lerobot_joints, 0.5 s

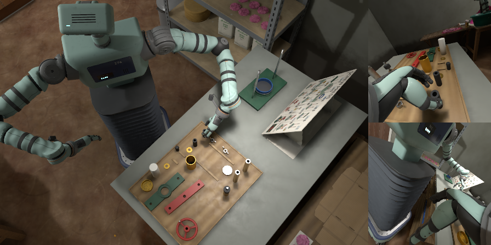R joints 60 80 -65 120 148 -77 -38, 311 -200 177, -27 0 -96, -25 97 7, 81, tips 13 -10 103, 18 89 104, 3 90 105. L joints -3 63 -1 106 119 -71 -1, 363 333 87, -25 -39 -89, -85 53 0, 38, tips 13 -14 105, 18 -65 105, 4 -65 105. Torso joints 252. Base. Camera 976 129 1447, -44 8 -89, 28 96 -6
{"right_j1.pos": 60.1, "right_j2.pos": 79.7, "right_j3.pos": -65.0, "right_j4.pos": 120.4, "right_j5.pos": 147.7, "right_j6.pos": -76.6, "right_j7.pos": -38.4, "right_grip.pos": 100, "right_thumb_x.pos": 12.6, "right_thumb_y.pos": -10.3, "right_thumb_z.pos": 103.3, "right_index_x.pos": 17.8, "right_index_y.pos": 89.0, "right_index_z.pos": 104.3, "right_middle_x.pos": 3.4, "right_middle_y.pos": 89.6, "right_middle_z.pos": 105.3, "left_j1.pos": -2.7, "left_j2.pos": 62.6, "left_j3.pos": -1.3, "left_j4.pos": 106.0, "left_j5.pos": 119.1, "left_j6.pos": -71.3, "left_j7.pos": -0.7, "left_grip.pos": 47, "left_thumb_x.pos": 13.0, "left_thumb_y.pos": -14.3, "left_thumb_z.pos": 104.7, "left_index_x.pos": 17.7, "left_index_y.pos": -64.8, "left_index_z.pos": 105.2, "left_middle_x.pos": 3.6, "left_middle_y.pos": -65.1, "left_middle_z.pos": 105.1, "t1.pos": 251.7, "forward.pos": 0.0, "left.pos": 0.0, "turn_left.pos": 0.0}

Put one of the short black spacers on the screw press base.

{"right_j1.pos": 60.1, "right_j2.pos": 79.7, "right_j3.pos": -65.0, "right_j4.pos": 120.5, "right_j5.pos": 147.7, "right_j6.pos": -76.6, "right_j7.pos": -38.4, "right_grip.pos": 100, "right_thumb_x.pos": 12.6, "right_thumb_y.pos": -10.3, "right_thumb_z.pos": 103.3, "right_index_x.pos": 17.8, "right_index_y.pos": 89.0, "right_index_z.pos": 104.3, "right_middle_x.pos": 3.4, "right_middle_y.pos": 89.6, "right_middle_z.pos": 105.3, "left_j1.pos": -1.9, "left_j2.pos": 59.3, "left_j3.pos": -3.6, "left_j4.pos": 102.3, "left_j5.pos": 117.3, "left_j6.pos": -70.8, "left_j7.pos": -4.1, "left_grip.pos": 32, "left_thumb_x.pos": 13.0, "left_thumb_y.pos": -20.1, "left_thumb_z.pos": 103.7, "left_index_x.pos": 17.7, "left_index_y.pos": -60.9, "left_index_z.pos": 104.7, "left_middle_x.pos": 3.6, "left_middle_y.pos": -61.8, "left_middle_z.pos": 105.3, "t1.pos": 251.7, "forward.pos": -0.1, "left.pos": 0.0, "turn_left.pos": 0.0}
